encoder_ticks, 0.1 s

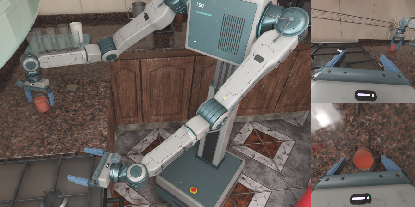R joints 39 38 51 32 -93 -47, 639 -635 52, 8 4 -100, 42 -91 0, 110. L joints 41 -16 38 86 -53 77, 777 -145 106, 42 -91 0, -91 -42 0, 110. Torso joints 875. Camera 1026 385 820, -60 -47 -64, -62 78 1
2497,2480,2633,2413,987,1511,110,2514,1866,2476,3025,1447,2925,110,875

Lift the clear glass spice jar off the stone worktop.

2498,2479,2633,2413,987,1511,70,2514,1866,2477,3025,1447,2925,110,875
